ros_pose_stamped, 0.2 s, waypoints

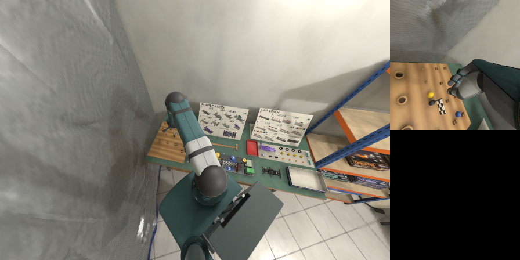R 660 -165 145, 6 -4 -100, 96 -26 7, 3, tips 15 39 124, 24 56 126, 6 57 125. Base. Camera -5 125 1053, 45 -38 -81, -65 -76 0
pose: {position: {x: 0.6598, y: -0.1645, z: 0.1451}, orientation: {x: 0.795, y: 0.606, z: 0.013, w: 0.034}}
gripper: {position: 0.0029}
thumb: {thumb_x: 0.0153, thumb_y: 0.0385, thumb_z: 0.1243}
index: {index_x: 0.0244, index_y: 0.0562, index_z: 0.1255}
middle: {middle_x: 0.0064, middle_y: 0.0566, middle_z: 0.1253}
base: {forward: 0.0000, left: 0.0000, turn_left: 0.000}

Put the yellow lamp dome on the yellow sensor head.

pose: {position: {x: 0.6719, y: -0.1604, z: 0.1068}, orientation: {x: 0.793, y: 0.608, z: 0.014, w: 0.032}}
gripper: {position: 0.0303}
thumb: {thumb_x: 0.0154, thumb_y: 0.0248, thumb_z: 0.1245}
index: {index_x: 0.0240, index_y: 0.0697, index_z: 0.1253}
middle: {middle_x: 0.0062, middle_y: 0.0689, middle_z: 0.1255}
base: {forward: -0.0001, left: 0.0000, turn_left: -0.001}
